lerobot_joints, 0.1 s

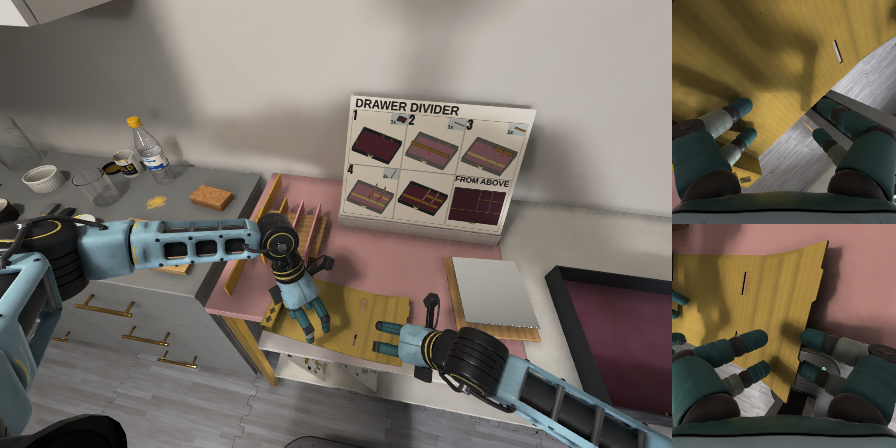R joints 17 49 -61 128 -156 59 -23, 362 -69 15, 38 39 -84, 13 -92 -37, 27, tips 19 -22 109, 19 22 110, -19 21 109, -19 -22 109. L joints 66 46 -93 105 -90 70 -80, 361 111 26, -26 -26 -93, -67 -65 37, 63, tips 19 40 125, 19 -39 125, -19 -39 125, -19 41 125. Torso joints 741. Base. Head 10 49. Camera 126 12 619, 65 11 -75, 17 -99 0
{"right_j1.pos": 16.9, "right_j2.pos": 48.8, "right_j3.pos": -61.0, "right_j4.pos": 127.7, "right_j5.pos": -155.7, "right_j6.pos": 59.2, "right_j7.pos": -23.3, "right_grip.pos": 25, "right_thumb_x.pos": 18.6, "right_thumb_y.pos": -21.6, "right_thumb_z.pos": 109.2, "right_index_x.pos": 18.6, "right_index_y.pos": 22.1, "right_index_z.pos": 109.9, "right_middle_x.pos": -18.6, "right_middle_y.pos": 21.4, "right_middle_z.pos": 108.7, "right_ring_x.pos": -18.6, "right_ring_y.pos": -21.8, "right_ring_z.pos": 109.0, "left_j1.pos": 65.6, "left_j2.pos": 46.1, "left_j3.pos": -93.2, "left_j4.pos": 104.9, "left_j5.pos": -90.3, "left_j6.pos": 69.6, "left_j7.pos": -80.5, "left_grip.pos": 57, "left_thumb_x.pos": 18.5, "left_thumb_y.pos": 40.3, "left_thumb_z.pos": 124.6, "left_index_x.pos": 18.6, "left_index_y.pos": -39.2, "left_index_z.pos": 125.0, "left_middle_x.pos": -18.6, "left_middle_y.pos": -39.1, "left_middle_z.pos": 124.9, "left_ring_x.pos": -18.6, "left_ring_y.pos": 40.9, "left_ring_z.pos": 125.1, "t1.pos": 740.9, "forward.pos": 0.0, "left.pos": 0.0, "turn_left.pos": 0.0, "pan.pos": 9.9, "tilt.pos": 48.6}

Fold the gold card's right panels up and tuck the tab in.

{"right_j1.pos": 15.0, "right_j2.pos": 43.2, "right_j3.pos": -60.2, "right_j4.pos": 127.6, "right_j5.pos": -163.6, "right_j6.pos": 67.4, "right_j7.pos": -10.6, "right_grip.pos": 21, "right_thumb_x.pos": 18.6, "right_thumb_y.pos": -21.4, "right_thumb_z.pos": 109.4, "right_index_x.pos": 18.6, "right_index_y.pos": 18.1, "right_index_z.pos": 106.9, "right_middle_x.pos": -18.6, "right_middle_y.pos": 21.7, "right_middle_z.pos": 108.8, "right_ring_x.pos": -18.6, "right_ring_y.pos": -22.1, "right_ring_z.pos": 109.1, "left_j1.pos": 64.3, "left_j2.pos": 45.7, "left_j3.pos": -93.2, "left_j4.pos": 102.7, "left_j5.pos": -88.8, "left_j6.pos": 68.9, "left_j7.pos": -83.0, "left_grip.pos": 67, "left_thumb_x.pos": 18.6, "left_thumb_y.pos": 40.3, "left_thumb_z.pos": 124.6, "left_index_x.pos": 18.6, "left_index_y.pos": -50.7, "left_index_z.pos": 126.7, "left_middle_x.pos": -18.6, "left_middle_y.pos": -51.7, "left_middle_z.pos": 126.7, "left_ring_x.pos": -18.6, "left_ring_y.pos": 40.9, "left_ring_z.pos": 125.2, "t1.pos": 740.2, "forward.pos": 0.0, "left.pos": 0.0, "turn_left.pos": 0.0, "pan.pos": 9.9, "tilt.pos": 48.6}
